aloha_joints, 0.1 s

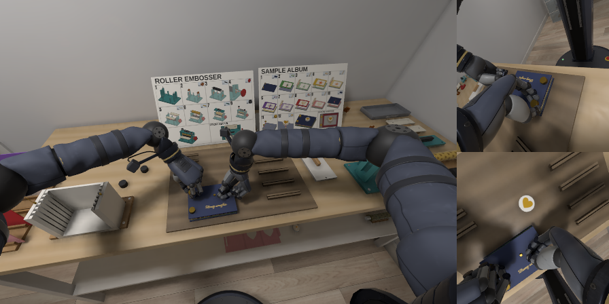R joints 78 36 -94 107 83 -75 143, 445 -48 48, -23 68 -70, 23 -66 -71, 0, tips 16 42 124, 24 52 125, 5 47 122, -10 41 60, -21 40 55. L joints 80 28 -97 82 120 -72 -86, 473 54 47, 0 1 -100, 66 75 1, 12, tips 16 -33 124, 24 -58 125, 7 -62 125, -10 -43 56, -22 -42 51. Torso joints 661. Base. Head -10 46. Camera 129 -13 574, 69 -12 -72, -17 -98 0
[1.405, 0.483, -1.686, 1.438, 2.102, -1.256, -1.493, 0.12, 0.016, -0.033, 0.124, 0.024, -0.058, 0.125, 0.007, -0.062, 0.125, -0.010, -0.043, 0.056, -0.022, -0.042, 0.051, 1.369, 0.627, -1.646, 1.875, 1.448, -1.316, 2.493, 0.00, 0.016, 0.042, 0.124, 0.024, 0.052, 0.125, 0.005, 0.047, 0.122, -0.010, 0.041, 0.060, -0.021, 0.040, 0.055, 0.661, 0.000, 0.000, 0.000, -0.175, 0.799]

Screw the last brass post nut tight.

[1.424, 0.309, -1.705, 1.243, 2.107, -1.575, -1.943, 0.00, 0.014, -0.039, 0.122, 0.023, -0.055, 0.124, 0.006, -0.057, 0.123, -0.010, -0.044, 0.055, -0.021, -0.041, 0.051, 1.367, 0.629, -1.646, 1.876, 1.450, -1.314, 2.490, 0.00, 0.016, 0.046, 0.122, 0.023, 0.050, 0.124, 0.005, 0.052, 0.125, -0.010, 0.041, 0.060, -0.021, 0.040, 0.054, 0.660, 0.000, 0.000, 0.000, -0.176, 0.799]
